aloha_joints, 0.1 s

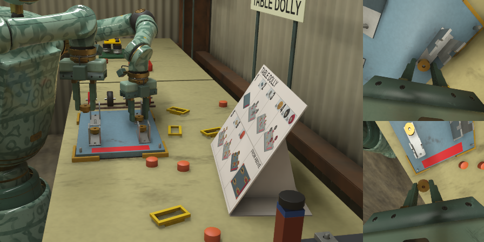R joints 131 45 -99 111 -107 113 -80, 482 -193 158, 0 0 -100, 95 31 0, 28. L joints 121 26 -108 105 128 -91 65, 502 93 40, -1 1 -100, 61 79 0, 38. Torso joints 189. Base. Camera 1071 -1131 495, -31 89 -33, 94 33 2
[2.110, 0.459, -1.885, 1.825, 2.234, -1.595, 1.127, 0.35, 2.288, 0.784, -1.724, 1.943, -1.872, 1.973, -1.395, 0.25, 0.189, 0.000, 0.000, 0.000]

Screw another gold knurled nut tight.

[2.123, 0.455, -1.900, 1.821, 2.240, -1.579, 1.209, 0.35, 2.288, 0.784, -1.724, 1.943, -1.872, 1.973, -1.395, 0.00, 0.189, 0.000, 0.000, 0.000]
